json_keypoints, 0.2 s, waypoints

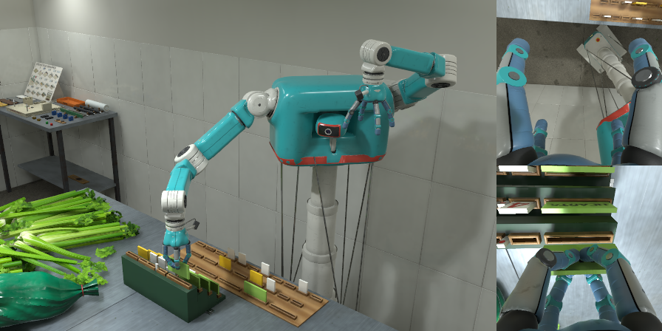R 410 -589 176, 8 1 -100, 100 -5 8, 4, tips 0 -8 122, 9 0 122, 0 10 123, -10 0 122. L 419 -2 621, 0 0 -100, 0 -100 0, 126, tips 0 73 123, 73 0 123, 0 -73 123, -73 0 123. Base. Camera 1857 -574 1063, -92 13 -36, 14 99 1
{"right": {"points": [400.6, -590.2, 295.4, 397.9, -588.2, 174.9, 421.9, -589.4, 176.7], "thumb": [0.0, -7.8, 122.0], "index": [9.1, 0.0, 122.2], "middle": [0.0, 9.7, 123.0], "ring": [-9.8, 0.0, 122.4]}, "left": {"points": [419.1, -1.9, 740.9, 418.9, -74.9, 620.9, 418.9, 71.2, 620.9], "thumb": [0.0, 72.7, 123.1], "index": [72.8, 0.0, 123.1], "middle": [0.0, -72.8, 123.1], "ring": [-72.8, 0.0, 123.1]}, "base": [0.0, 0.0, 0.000]}

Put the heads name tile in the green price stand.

{"right": {"points": [405.7, -589.3, 282.2, 401.5, -587.6, 161.9, 421.5, -588.8, 162.9], "thumb": [0.0, 20.1, 98.1], "index": [-28.3, 0.0, 83.7], "middle": [0.0, -30.7, 81.4], "ring": [28.3, 0.0, 83.1]}, "left": {"points": [419.1, -1.9, 740.9, 418.9, -75.0, 620.9, 418.9, 71.1, 620.8]}}
